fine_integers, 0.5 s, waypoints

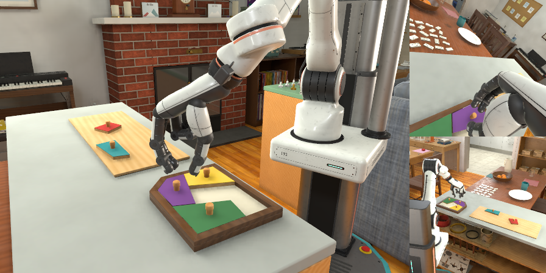R 649 -71 96, 1 -1 -100, 26 -97 1, 31, tips 21 40 176, 33 92 178, 9 93 178, -14 57 91, -30 55 82. Camera 1090 338 369, -74 -59 -34, -62 78 -1
64877,-7127,9552,31047,4106,110,3071,2139,4040,17641,3338,9226,17767,881,9256,17801,-1391,5650,9137,-3030,5483,8216

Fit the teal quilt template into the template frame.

60249,-26561,9622,31088,3589,8,3059,2138,3971,17650,3336,9191,17772,879,9266,17798,-1395,5658,9295,-3007,5583,8494
